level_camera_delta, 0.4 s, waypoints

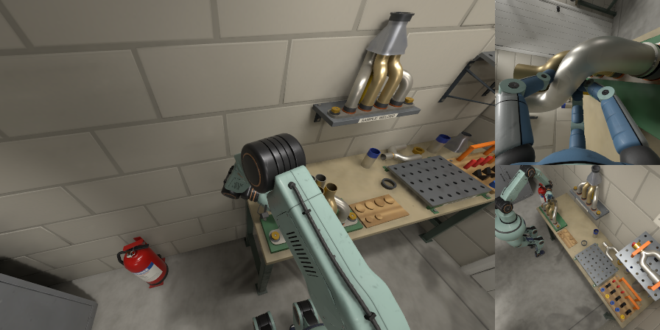R 185 576 364, 96 15 -25, -6 94 33, 20, tips 0 -44 146, 5 2 147, -4 3 147. Base. Head -14 45. Camera 1461, 0 70 71, 100 0 0

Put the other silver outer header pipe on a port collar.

R503508501497503501521t500532489i462479462m536479462 B500500500
